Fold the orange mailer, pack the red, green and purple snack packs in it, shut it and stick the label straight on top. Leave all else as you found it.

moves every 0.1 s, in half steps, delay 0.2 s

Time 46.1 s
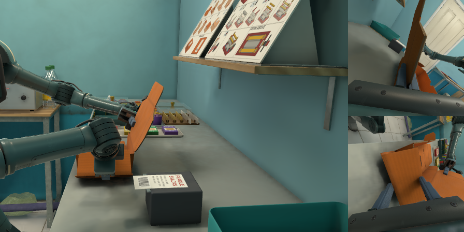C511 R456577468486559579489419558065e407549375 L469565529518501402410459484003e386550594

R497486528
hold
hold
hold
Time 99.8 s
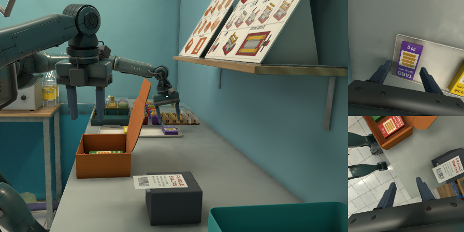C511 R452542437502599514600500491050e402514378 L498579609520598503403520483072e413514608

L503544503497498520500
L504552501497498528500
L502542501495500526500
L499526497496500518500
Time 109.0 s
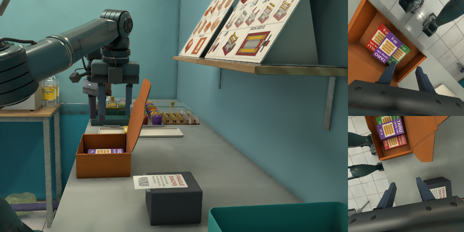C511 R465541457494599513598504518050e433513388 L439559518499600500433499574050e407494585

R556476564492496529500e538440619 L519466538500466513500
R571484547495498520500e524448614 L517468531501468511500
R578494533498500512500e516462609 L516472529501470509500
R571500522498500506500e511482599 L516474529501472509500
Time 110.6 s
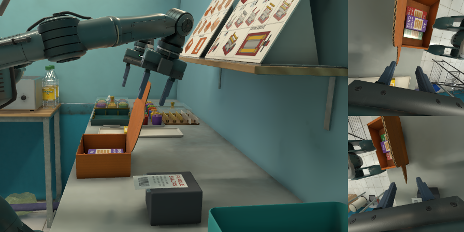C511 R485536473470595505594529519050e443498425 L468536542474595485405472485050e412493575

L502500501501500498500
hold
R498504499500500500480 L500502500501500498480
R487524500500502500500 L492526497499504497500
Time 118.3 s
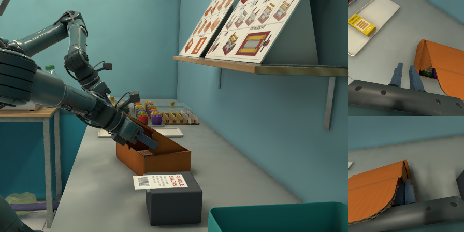C511 R488568478572556542548505412002e432515385 L450556534546586523551496414018e397481588

L525506519475528492540
L528508516477528486540
L527510513478530484540
L527510513477530486540
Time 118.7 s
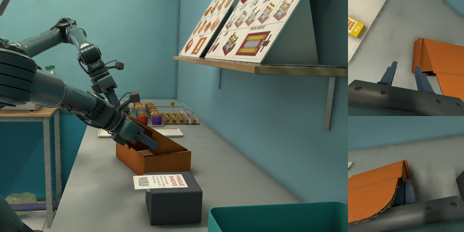C511 R488568478572556542548504412002e432515385 L455556539547588499535480408054e387489601

L525508513475528485540
L525508513475528485534
L525508513478530484500
L525508515478530484500
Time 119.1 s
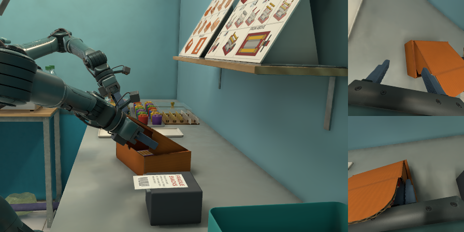C511 R488568478572556542548504412002e432515385 L460558542553580474512462408090e379499610

L523508514478530484500
L523508514477528486500
L525508513478528484500
L527508507478530484500
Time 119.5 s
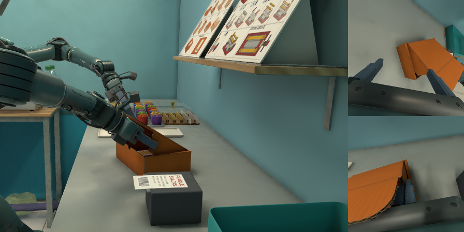C511 R488568478572556542548504412002e432515385 L465560544554570453491449414110e375506613

L528508497478530484500
L531506483476530483500
L536508468476530483500
L540510459476530483500
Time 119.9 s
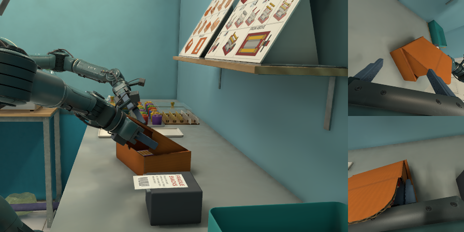C511 R488568478572556542547504412002e432515385 L470561546548555432469438428110e376518613

L543512455476530483500
L540510459478526484500
L524506472486516491500
hold
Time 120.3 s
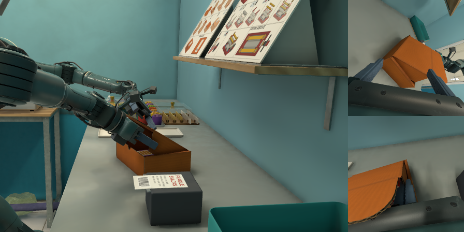C511 R488568478572556542547504412002e432515385 L479564537535533412445431452110e390534604

L502500501
hold
L504502495500502500500
L522508465497506497500
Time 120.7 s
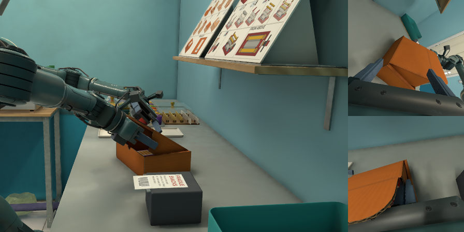C511 R488568478572556542547504412002e432515385 L481564535532529410441431457110e392536602

R503508499497500503516 L540514433494510494500
L530518426493508496500
R501500498 L508518439
R477478486 L496510469
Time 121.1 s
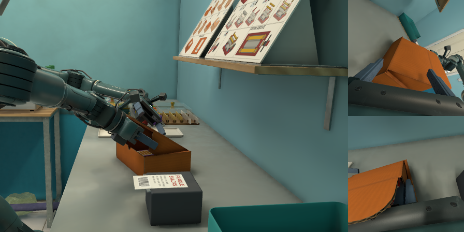C511 R488569478571557541547504412010e432515385 L486566526528525407437432463110e400540594

R460462469499500502500 L496504486
R481464445497498508500
R515474431494498513500 L500502500
R532480443486498523500e478452484
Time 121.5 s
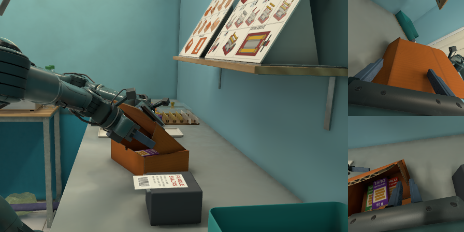C511 R483564474570558541548504412018e427512379 L486567520528524407437431463110e400541593

R531482466481498530500e501440515
R529478484480498533500
R524480485480498535500
R520478486481496536500
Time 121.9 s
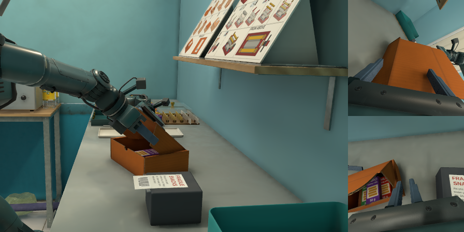C511 R490560463559573535548503412018e425502379 L486568520528524407437431464110e400541593

R510478489483496537500
R496480494487496538500
R479480499493496538500
R463480502499496540500
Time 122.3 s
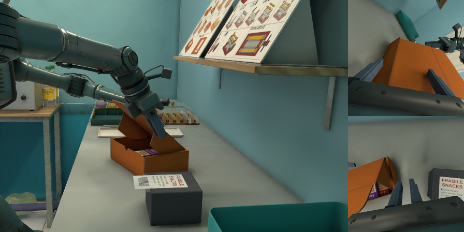C511 R493555460538589524549503413018e429496387 L487568520528524407437431463110e400541593

R454482505501496540500
R449482508502496539500
R448480510502496539500
R447480507504496539500
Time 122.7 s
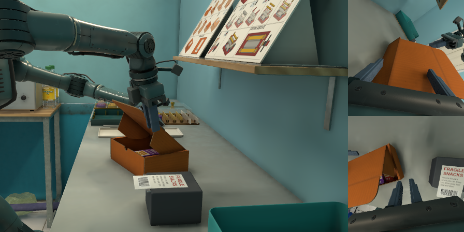C511 R486551461510597524549516414018e431495390 L487568520528524407437431463110e400541593

R449480506504496539500
R449480508502496539500e509496518
R449478514502496539482
R447480533499498540500
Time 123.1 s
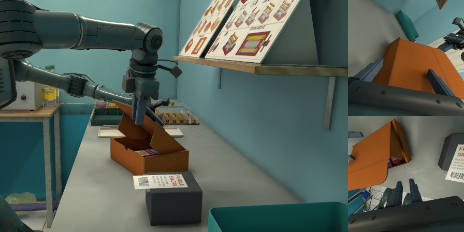C511 R476547462486596525545529416018e433496392 L487568520528524407437431463110e400541593

R446484553497500539500
R446488577496502537500
R447492592495504534500
R449494601493504532500
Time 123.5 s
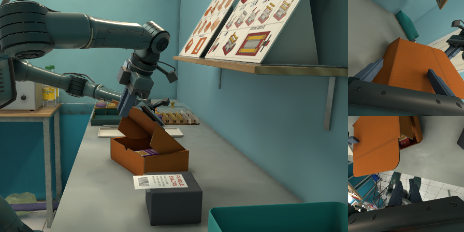C511 R465543469459588524536540416018e436496399 L487568520528524407437431463110e400541593

R448492603493504532500e522508586
R448492603493504532500e518510591
R451492593492504529500
R469496559495502520500
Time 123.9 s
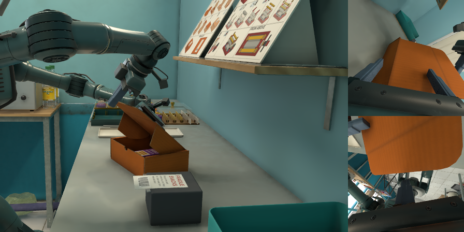C511 R452541491438575522522543413000e442498421 L487568520528524407437431463110e400541593

R488498521
hold
hold
hold
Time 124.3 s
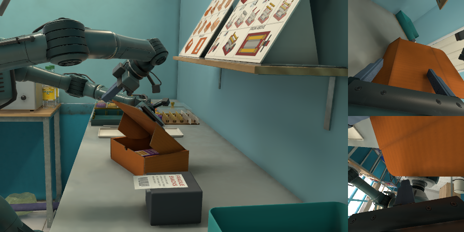C511 R447540502430568520516543411000e443500428 L487568520528524407437431463110e400541593

hold
hold
R503500499
hold
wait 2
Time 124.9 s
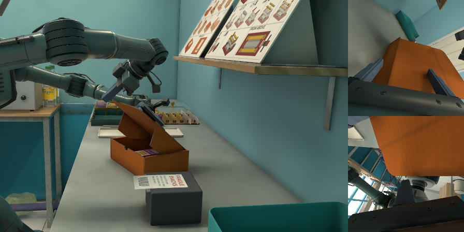C511 R447540501430569520516543411000e443500428 L487568520528524407437431463110e400541593

R511506499501496504500
R522516499501492509500
R525538502501494504500
R519554506499496497500
R509554503499496489500
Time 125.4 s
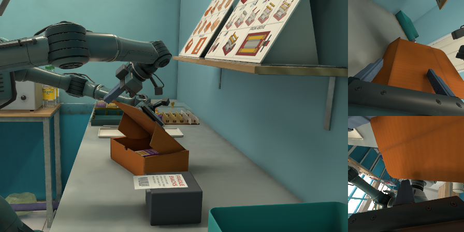C511 R450543501427566518518544412000e444504432 L487568520528524407437431463110e400541593

R506550500500494481500
R509548499501492473500 L496502494
R512548502501490466500
R517548506500490462500
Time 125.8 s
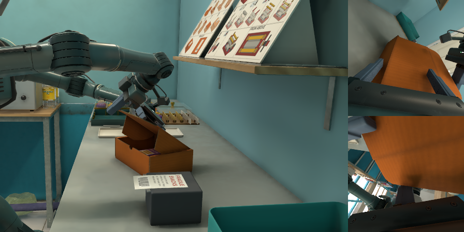C511 R451552501432572515525542413000e444505432 L487567521529525408437433462110e400541593

R520544509498492461500
R524538510499494460500
R527532513499494460500e492470504
R531528515499496460500
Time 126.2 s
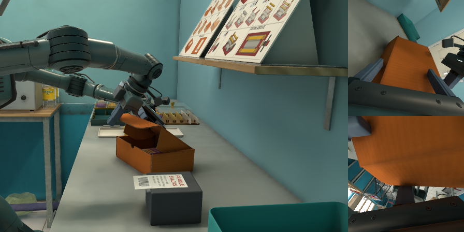C511 R452561501450586509541533415000e444502430 L488567522530525408438432461110e400540594

R534526518499496460500
R539524522503498459500
R542520525505498460500
R546516526507500460500
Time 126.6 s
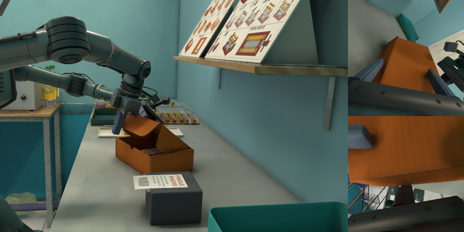C511 R457569504475597506552519417000e442497432 L488566522530523407438431463110e400541594

R548512527508500463500
R533504520508500475500
hold
hold
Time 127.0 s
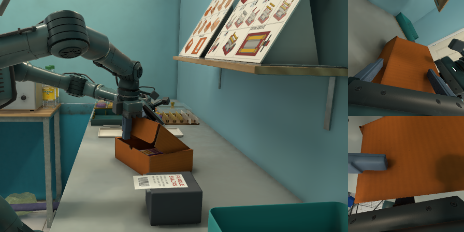C511 R465573508500599511556509418000e442495434 L487567521529524407438431463110e400541593

hold
R497496497504500495500 L496510494503502497500
R494496494506500489500 L494514494506502496500
R492496493 L494516494507502492500
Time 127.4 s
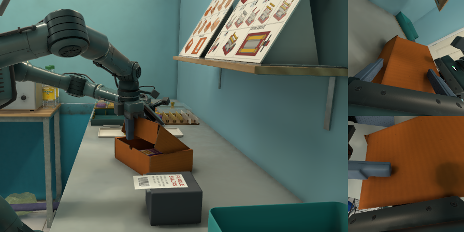C511 R466573509502599512556509418000e442495434 L487567521528524407438431463110e400541593

R493496496503500497500 L493518496508502488500
R496496499 L493518496509502486500
R495498496 L493514496511502487500
R495498496 L493512496511500487500
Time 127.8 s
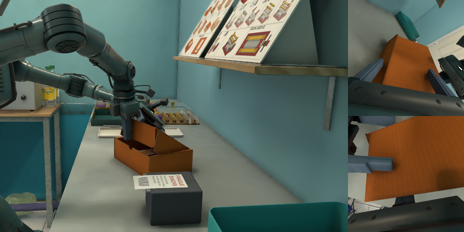C511 R464572507507599515557509418000e441492431 L486569520529525408433437461110e399542594

R495498496 L493514496511500487500
R493498496 L493518496509502486500e496498505
R489494488 L493522496511502487500
R486478466504500501500 L493524496512502483500
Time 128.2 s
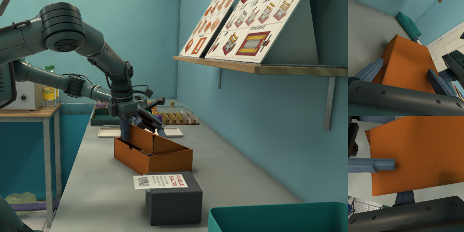C511 R463572507507599515557508418000e441492430 L485570519532527409429444458110e398542595

R484462442508498501500 L491526495515502482500
R496452425512498502500 L491524495515502480500
R506454426514498503500e477488401 L489534494515502480500
R510472453509498503500 L492544497513502486500
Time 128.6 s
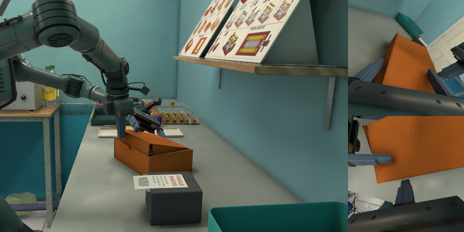C511 R460568500506598517557511419000e439489421 L485572519535529411423455455110e397542596

R506490483 L492554497513502494500
R503502499499500502500 L492558497
hold
L492556497
